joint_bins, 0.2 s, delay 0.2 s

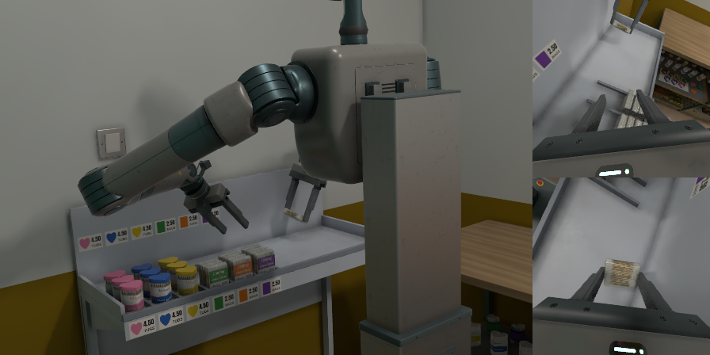R joints 83 48 -113 88 -81 43 -71, 654 -276 100, 13 34 -93, 95 22 22, 74. L joints 53 42 -75 109 -102 49 -1, 550 45 142, 9 -67 -74, -86 -43 29, 72. Torso joints 921. Base. Camera -992 999 630, 80 -56 -19, -58 -81 -5

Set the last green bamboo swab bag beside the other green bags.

124 127 132 129 152 125 156 143 103 120 157 113 165 128 38 171 129 128 128 128
